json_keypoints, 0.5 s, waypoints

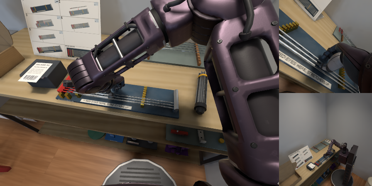R 403 113 794, 0 -3 -100, 98 -18 0, 15, tips 13 26 104, 20 53 106, 5 53 106, -8 34 55, -18 33 50. Base. Head 2 52. Camera 126 2 1146, 62 2 -79, 4 -100 0
{"arm": {"points": [403.3, 116.9, 913.8, 385.7, 116.0, 793.9, 419.9, 109.9, 793.9], "thumb": [12.6, 25.5, 104.4], "index": [20.1, 53.0, 105.6], "middle": [5.0, 52.7, 105.7], "ring": [-7.9, 34.1, 55.1], "little": [-18.0, 33.1, 49.8]}, "base": [0.0, 0.0, 0.000], "head": [0.035, 0.907]}

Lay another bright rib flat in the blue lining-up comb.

{"arm": {"points": [430.1, 96.5, 956.6, 419.2, 98.7, 835.9, 453.2, 92.6, 837.6], "thumb": [12.6, 25.8, 104.4], "index": [20.1, 53.4, 105.2], "ring": [-7.9, 34.2, 54.6], "little": [-18.0, 33.1, 50.2]}, "base": [-0.2, -0.1, 0.000]}
